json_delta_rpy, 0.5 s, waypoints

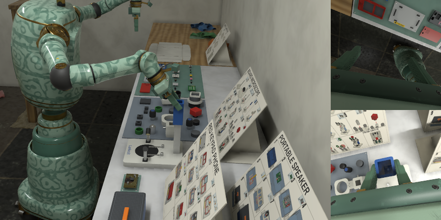R 574 -503 233, 61 -8 -79, -14 -99 0, 37. L 437 457 294, 0 0 -100, 0 -100 0, 110. Base. Camera 388 -1740 826, 10 89 -44, 99 -10 3

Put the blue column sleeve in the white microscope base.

{"right": {"position": {"x": 0.1, "y": 0.2, "z": -81.3}, "rotation": {"roll": 0.1, "pitch": 0.0, "yaw": 0.0}, "grip": 0.00}, "base": {"forward": 0.1, "left": 0.1, "turn_left": 0.0}}
